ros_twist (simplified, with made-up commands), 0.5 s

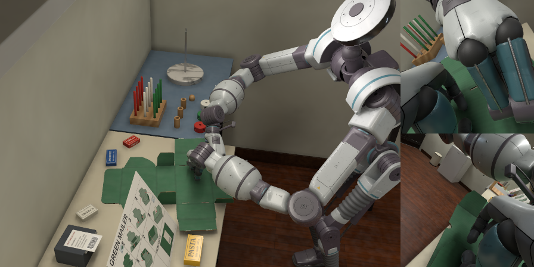R 617 -2 817, 8 28 -96, 8 95 29, 5, tips 25 41 132, 26 79 135, 8 54 92. L 711 -24 801, 6 -7 -100, -10 99 -8, 6, tips 23 -40 131, 26 -77 134, 9 -54 91. Base. Camera 1010 1578 2243, -16 -79 -60, -99 17 3

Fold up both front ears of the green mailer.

right_twist: {linear: {x: 0.000, y: 0.003, z: -0.020}, angular: {x: 0.01, y: 0.00, z: 0.00}}
right_gripper: {position: 0.011}
right_thumb: {thumb_x: 0.000, thumb_y: -0.009, thumb_z: 0.004}
right_index: {index_x: 0.000, index_y: 0.000, index_z: 0.000}
right_middle: {middle_x: 0.000, middle_y: 0.000, middle_z: 0.000}
left_twist: {linear: {x: 0.000, y: 0.000, z: 0.000}, angular: {x: 0.00, y: 0.00, z: 0.00}}
left_gripper: {position: 0.007}
left_thumb: {thumb_x: 0.000, thumb_y: 0.000, thumb_z: 0.000}
left_index: {index_x: 0.000, index_y: 0.000, index_z: 0.000}
left_middle: {middle_x: 0.000, middle_y: 0.000, middle_z: 0.000}
cmd_vel: {linear: {x: 0.000, y: 0.000}, angular: {z: 0.000}}
